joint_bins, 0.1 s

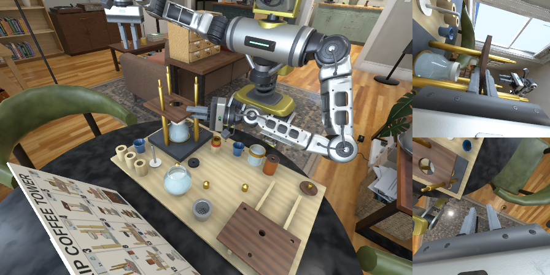R joints 125 70 -99 100 -73 112 -8, 385 -370 1103, 0 0 -100, 65 -76 0, 24. L joints 27 32 -66 122 -13 -17 -40, 380 -84 940, 51 -86 0, -1 0 100, 10. Torso joints 377. Base. Camera 792 312 1296, -61 -47 -64, -64 77 4

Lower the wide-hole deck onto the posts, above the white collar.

128 128 128 128 128 128 128 56 128 128 128 128 128 128 128 0 128 128 128 128
